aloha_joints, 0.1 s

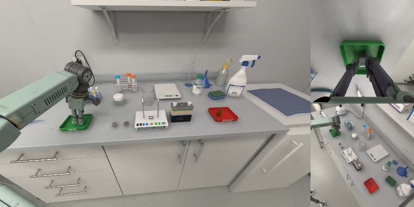R joints -56 109 83 91 89 103 73, 774 146 30, 10 31 -95, -95 30 0, 16. Torso joints 572. Base. Camera 237 -34 419, 76 -32 -57, -39 -92 0
[-0.971, 1.895, 1.443, 1.586, 1.561, 1.792, 1.273, 0.13, 0.572, 0.000, 0.000, 0.000]

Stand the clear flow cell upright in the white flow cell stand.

[-0.969, 1.901, 1.438, 1.580, 1.557, 1.798, 1.277, 0.09, 0.572, 0.000, 0.000, 0.000]
